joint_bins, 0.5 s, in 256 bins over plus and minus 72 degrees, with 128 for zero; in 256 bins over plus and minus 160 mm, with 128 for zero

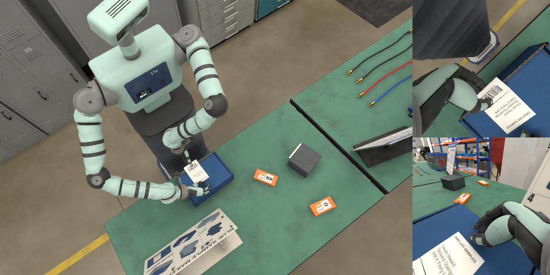R joints 44 38 -74 79 114 -21 4, 429 -25 98, -31 62 -72, 89 46 1, 9, tips 13 29 105, 18 50 105, 3 50 105. L joints 88 4 -117 102 -142 68 116, 304 -27 102, 78 3 -62, 62 5 79, 18, tips 13 -25 103, 18 -55 105, 3 -56 105. Torso joints 452. Base. Camera 796 -105 1320, -41 16 -90, 55 83 -11

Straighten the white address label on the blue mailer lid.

128 128 128 128 128 128 128 38 128 128 128 128 128 128 129 128 128 128 128 128 128 128 128 128 26 128 125 129 128 133 128 128 133 128 128 128 128 128
